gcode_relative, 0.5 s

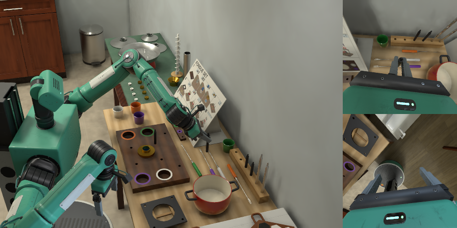R 380 -397 255, 0 0 -100, -26 -97 0, 110. L 748 74 161, 70 12 -71, 18 -98 0, 11. Base. Camera 623 -1348 1309, -2 81 -58, 100 4 2

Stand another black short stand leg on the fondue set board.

T2 G91 G1 X-119.6 Y-3.2 Z1.0 A-0.3 B-0.3 C4.6 S0.0
